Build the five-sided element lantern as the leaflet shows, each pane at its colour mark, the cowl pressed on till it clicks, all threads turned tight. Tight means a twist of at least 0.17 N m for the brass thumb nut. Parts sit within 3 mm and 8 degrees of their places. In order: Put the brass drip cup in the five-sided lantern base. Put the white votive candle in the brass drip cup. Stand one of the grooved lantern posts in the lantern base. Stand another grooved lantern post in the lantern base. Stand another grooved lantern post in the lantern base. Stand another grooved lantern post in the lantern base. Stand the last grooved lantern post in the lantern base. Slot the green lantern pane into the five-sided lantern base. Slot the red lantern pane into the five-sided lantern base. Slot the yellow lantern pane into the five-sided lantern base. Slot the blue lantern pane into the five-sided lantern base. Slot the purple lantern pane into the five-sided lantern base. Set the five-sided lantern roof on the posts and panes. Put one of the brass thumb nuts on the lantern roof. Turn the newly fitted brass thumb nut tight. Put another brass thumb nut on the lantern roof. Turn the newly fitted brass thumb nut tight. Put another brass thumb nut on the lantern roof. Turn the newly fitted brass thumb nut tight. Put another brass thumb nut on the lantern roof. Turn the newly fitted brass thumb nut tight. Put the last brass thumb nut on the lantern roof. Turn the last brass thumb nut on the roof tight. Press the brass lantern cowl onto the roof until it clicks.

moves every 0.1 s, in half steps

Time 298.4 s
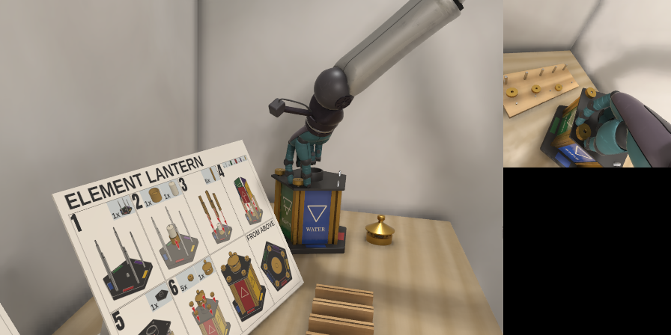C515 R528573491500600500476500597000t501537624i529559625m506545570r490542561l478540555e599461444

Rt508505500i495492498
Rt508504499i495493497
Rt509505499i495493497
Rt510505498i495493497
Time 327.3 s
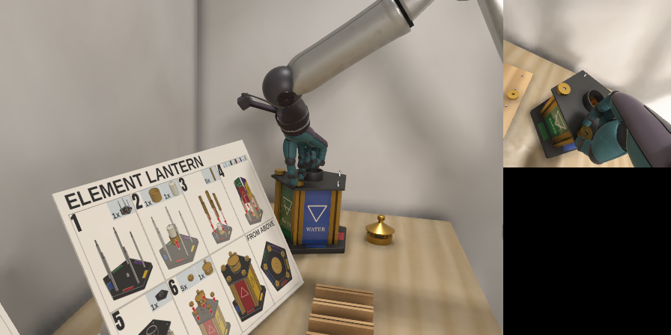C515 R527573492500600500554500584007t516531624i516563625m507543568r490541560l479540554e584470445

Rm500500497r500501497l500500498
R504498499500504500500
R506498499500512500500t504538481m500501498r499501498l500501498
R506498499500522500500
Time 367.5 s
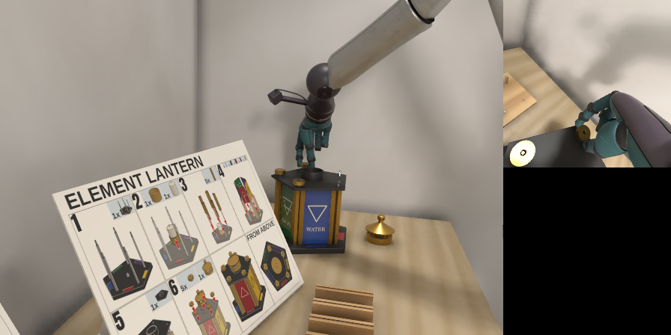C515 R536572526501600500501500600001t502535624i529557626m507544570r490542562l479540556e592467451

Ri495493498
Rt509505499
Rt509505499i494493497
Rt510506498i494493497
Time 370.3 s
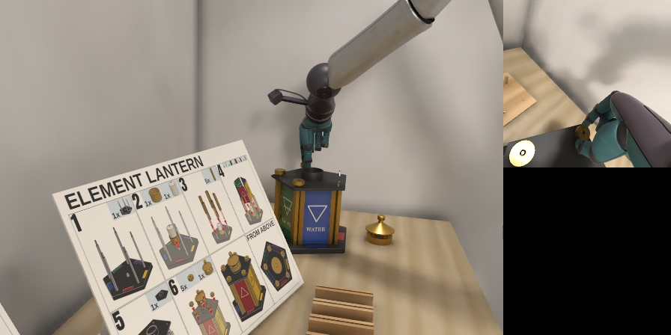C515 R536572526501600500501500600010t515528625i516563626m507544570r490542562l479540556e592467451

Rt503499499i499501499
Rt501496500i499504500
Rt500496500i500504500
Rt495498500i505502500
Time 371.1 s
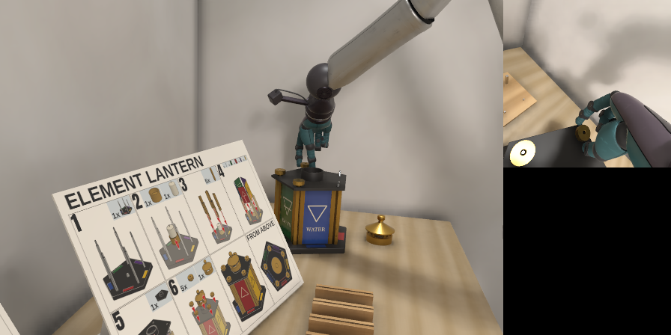C515 R536572526501600500501500600007t501531625i531560626m507544570r490542562l479540556e592467451

Rt504509499i497491498
Rt508510499i494490497
Rt508506500
Rt508506500i495493498
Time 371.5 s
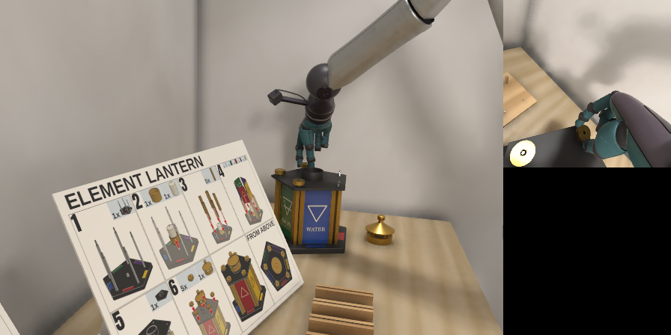C515 R536572526501600500501500600002t503534624i529557626m507544570r490542562l479540556e592467451

Rt509505499i494494498
Rt510506498i494494497
Rt510506498i493493497
Rt511507498i494492497
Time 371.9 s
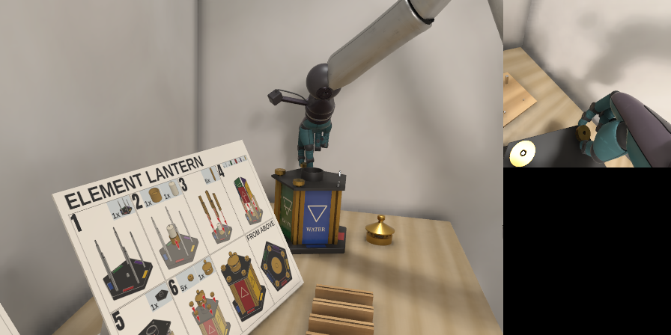C515 R536572526501600500501500600007t508530625i522561626m507544570r490542562l479540556e592467451

Rt510508498i494492497
Rt509510497i495491497
Rt508511497
Rt503500500i498500500
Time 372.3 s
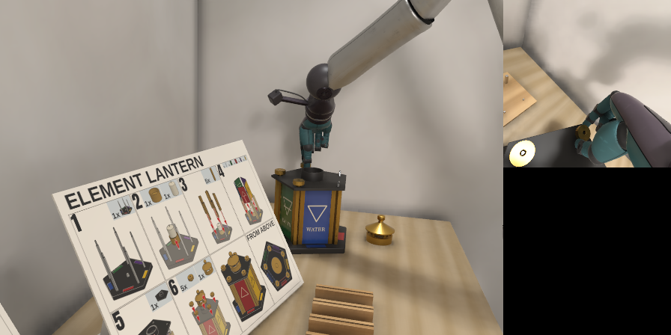C515 R536572526501600500501500600010t516528625i515563626m507544570r490542562l479540556e592467451

Rt502497500i499503500
Rt501496499i499504499
Rt498497499i503503499
Rt491500500i509500500
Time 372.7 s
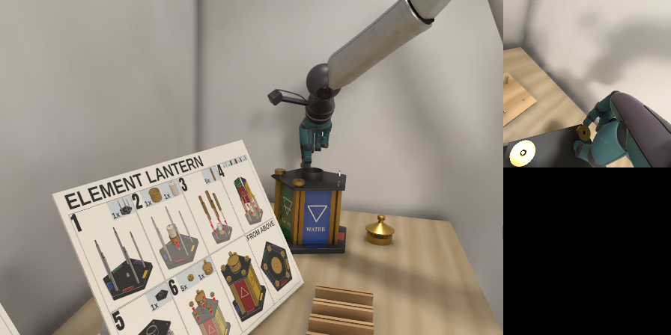C515 R536572526501600500501500600016t515524624i517566626m507544570r490542562l479540556e592467451

Rt485504500i513496500
Rt486507500i513493500
Rt493508500i507493500
Rt501509500i499492499
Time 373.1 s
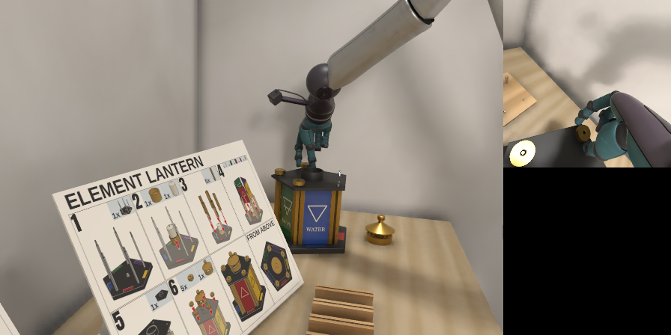C515 R536572526501600500501500600007t500530624i531560626m507544570r490542562l479540556e592467451

Rt507510499i494490498
Rt508509499i494490498
Rt508506500i495493498
Rt509505499
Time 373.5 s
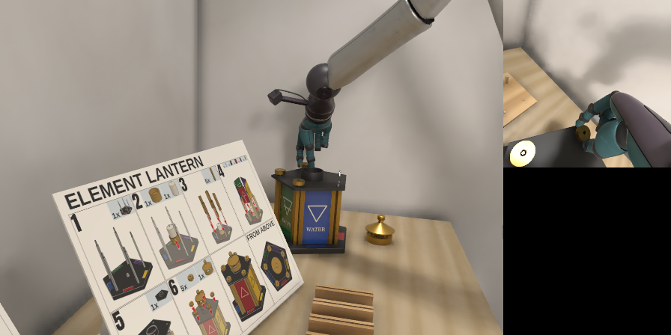C515 R536572526501600500501500600002t503534624i528557627m507544570r490542562l479540556e592467451

Rt510505499i495493497
Rt510506498i494493497
Rt510507498i493493497
Rt511508497i494492496
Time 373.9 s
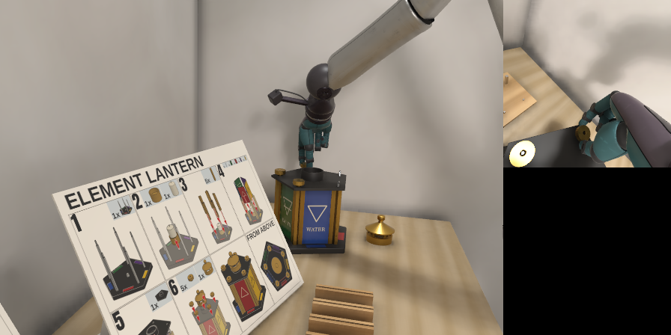C515 R536572526501600500501500600008t509530625i521561627m507544570r490542562l479540556e592467451

Rt511509497i495491496
Ri496490497
Rt507511497
Rt502498500i498502500
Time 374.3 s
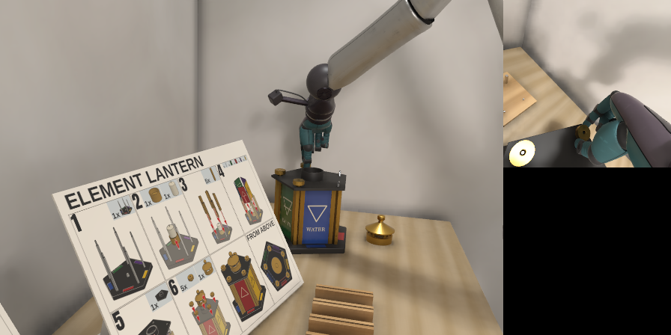C515 R536572526501600500501500600010t516528624i515563626m507544570r490542562l479540556e592467451

Rt501496500i499504500
Rt499496500i500504500
Rt493498500i506502500
Rt487502500i512498500
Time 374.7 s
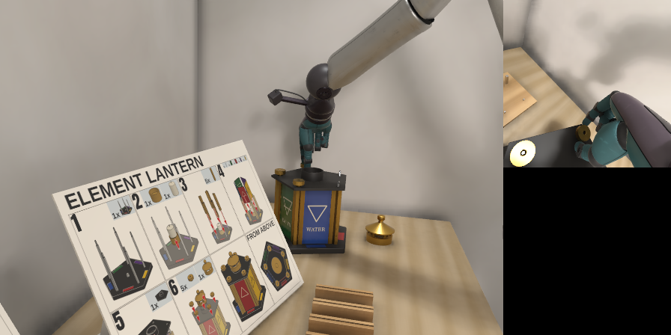C515 R536572526501600500501500600016t512524625i519566626m507544570r490542562l479540556e592467451

Rt485507500i514494500
Rt490508499i510492499
Rt498509500i502492499
Rt505510499i496490498
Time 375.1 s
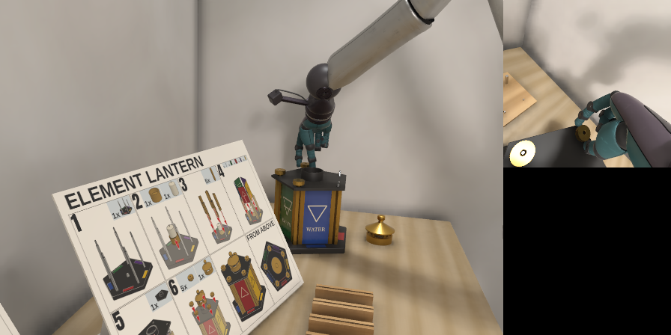C515 R536572526501600500501500600002t501533624i530558626m507544570r490542562l479540556e592467451

Rt508510499i494490497
Rt509506500i495493498
Rt509505500
Rt510505499i495493497
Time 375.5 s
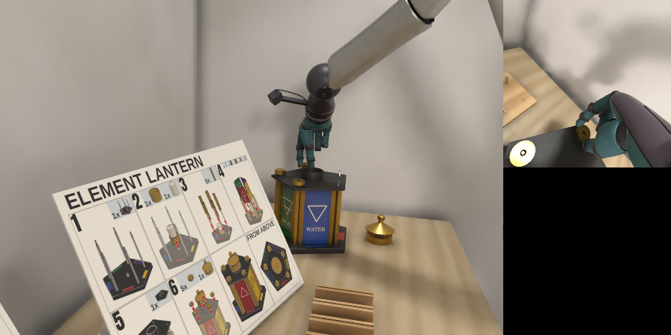C515 R536572526501600500501500600003t504533625i527558626m507544570r490542562l479540556e592467451

Rt510505498i494493497
Rt510506498i493493497
Rt511507498i493493497
Rt511508498i494492497
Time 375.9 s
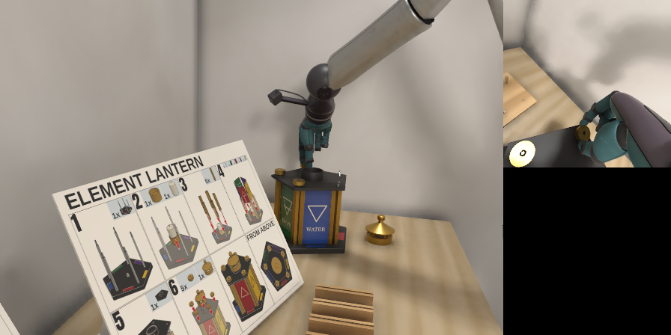C515 R536572526501600500501500600009t510529625i520562626m507544570r490542562l479540556e592467451

Rt510510497
Ri498490497
Rt503500500i498501500
Rt502497500i499504500
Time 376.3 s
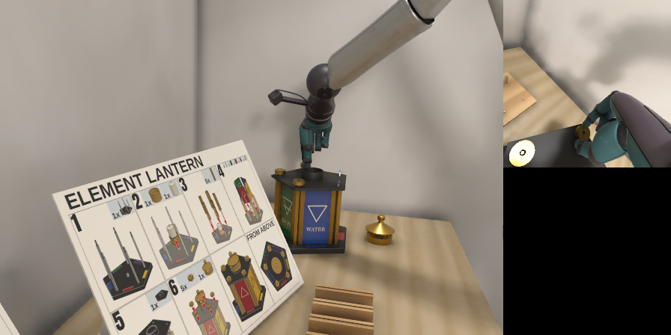C515 R536572526501600500501500600012t516527625i515564626m507544570r490542562l479540556e592467451

Rt501496500i499504500
Rt497497499i504502499
Rt489500500i510499500
Rt485505500i514495500
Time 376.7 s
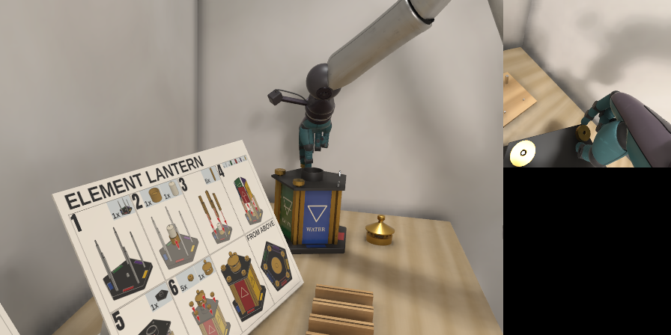C515 R536572526501600500501500600015t509525625i523566626m507544570r490542562l479540556e592467451

Rt486508500i512493500
Rt495509499i505493499
Rt503510499i498491498
Rt508510499i494490498
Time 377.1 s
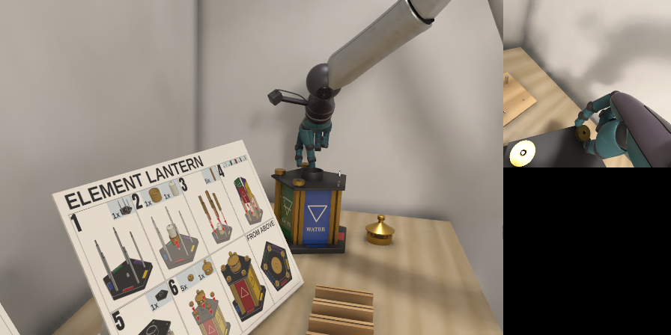C515 R536572526501600500501500600001t502534624i530557625m507544570r490542562l479540556e592467451

Rt509506500
Ri495493498
Rt509505499i495493497
Rt509505499i494493497
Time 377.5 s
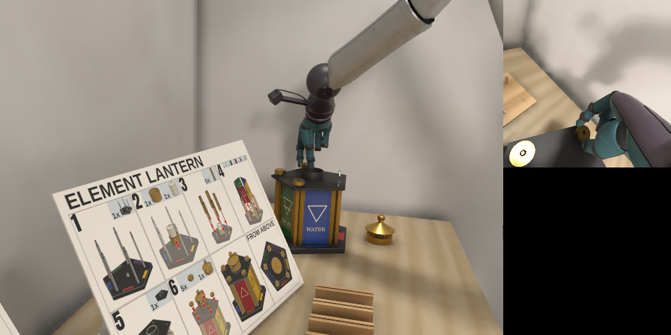C515 R536572526501600500501500600003t504533625i527558626m507544570r490542562l479540556e592467451

Rt510506498i493493497
Rt511507498i493493497
Rt511508498i494492497
Rt510509497i495491497
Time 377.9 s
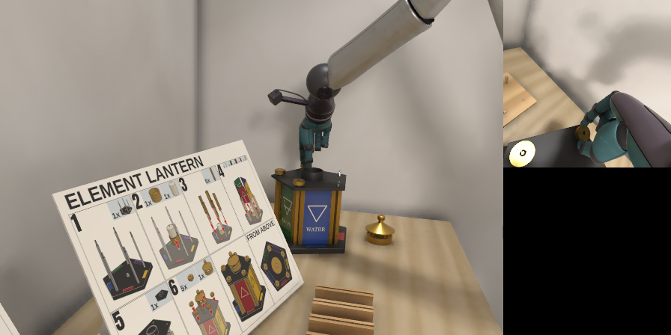C515 R536572526501600500501500600009t512529625i518562626m507544570r490542562l479540556e592467451

Rt508510497
Rt504500499i498500499
Rt502498500i499503500
Rt502496500i500504500
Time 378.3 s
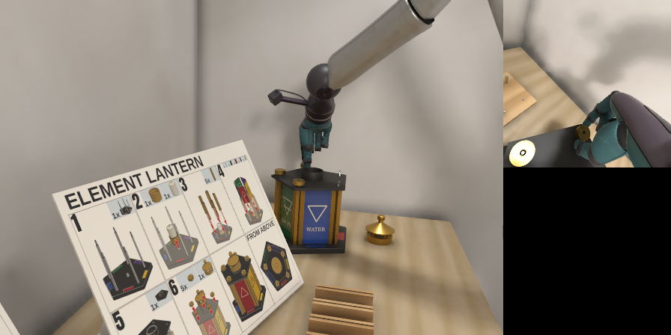C515 R536572526501600500501500600013t516526625i515565626m507544570r490542562l479540556e592467451

Rt499497500i502503500
Rt492499500i507501500
Rt486504500i513497500
Rt485507500i513493500
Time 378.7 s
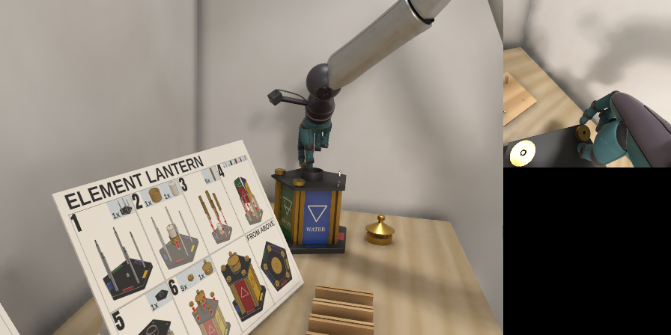C515 R536572526501600500501500600015t508525625i523566626m507544570r490542562l479540556e592467451

Rt491508499i508492499
Rt500509500i501492499
Rt506510499i495490498
Rt508510499i494490498
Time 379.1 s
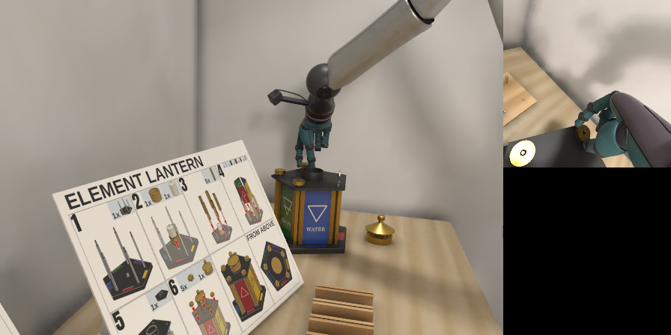C515 R536572526501600500501500600001t502535624i529557626m507544570r490542562l479540556e592467451

Rt509505500i495493498
Rt509505499i495493497
Rt510505499i495494497
Rt510506498i494493497
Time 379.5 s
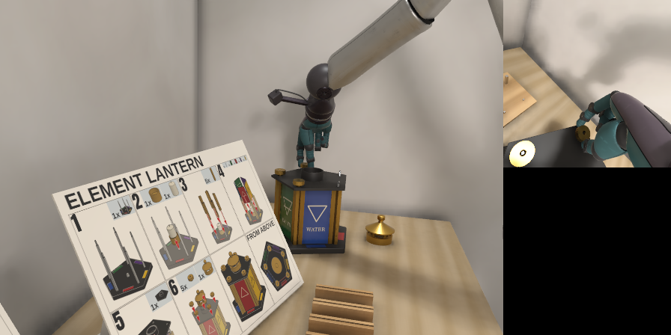C515 R536572526501600500501500600004t505532625i526559626m507544570r490542562l479540556e592467451

Rt510506498i493493497
Rt511507498i493492497
Rt510509498i494491497
Rt509510497
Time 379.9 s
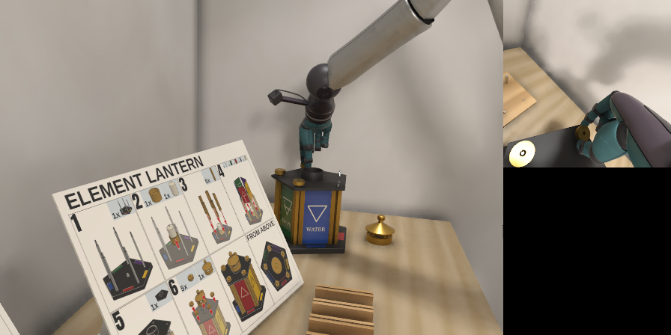C515 R536572526501600500501500600010t513528625i517562627m507544570r490542562l479540556e592467451

Rt507511497
Rt503499499i498501499
Rt502496499i498504499
Rt501496500i499504500
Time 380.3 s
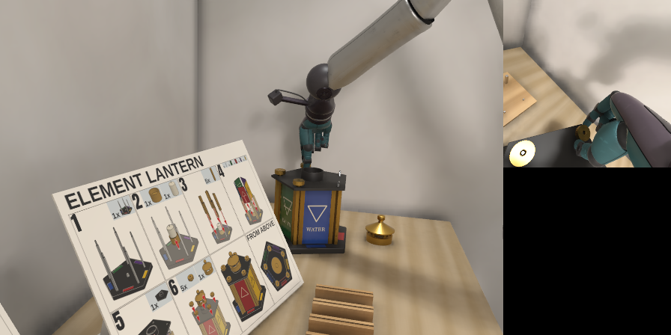C515 R536572526501600500501500600014t516526624i515565626m507544570r490542562l479540556e592467451

Rt495498500i505502500
Rt488502500i511499500
Rt485506500i515495500
Rt489508500i511493500
